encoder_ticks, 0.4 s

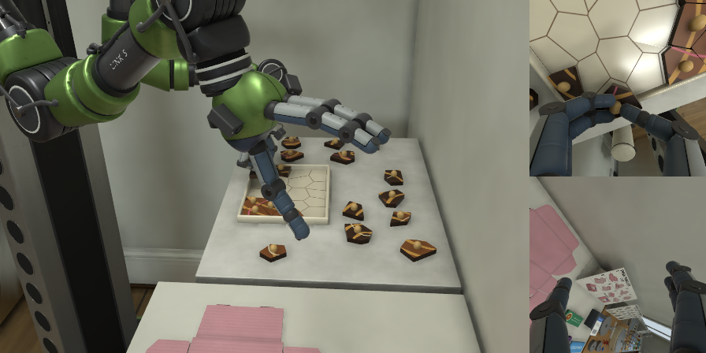R joints 1 34 92 0 -108 -1, 775 -233 418, 85 -1 -53, 53 1 85, 126, tips 0 -75 146, 12 74 147, -12 74 147. L joints 43 -19 102 28 -111 47, 265 327 49, 1 3 -100, -6 -100 -3, 5, tips 0 11 128, 12 -11 130, -12 -11 130. Torso joints 796. Base. Camera 1006 -660 687, -52 71 -47, 82 57 -4
2060,2434,3093,2045,822,2037,126,0,-75,146,12,74,147,-12,74,147,2533,1837,3210,2365,788,2587,5,0,11,128,12,-11,130,-12,-11,130,796,0,0,2048

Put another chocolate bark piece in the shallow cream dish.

2060,2434,3094,2044,822,2037,126,0,-75,146,12,74,147,-12,74,147,2536,1839,3202,2356,797,2585,0,0,8,127,12,-8,128,-12,-7,127,796,0,0,2048
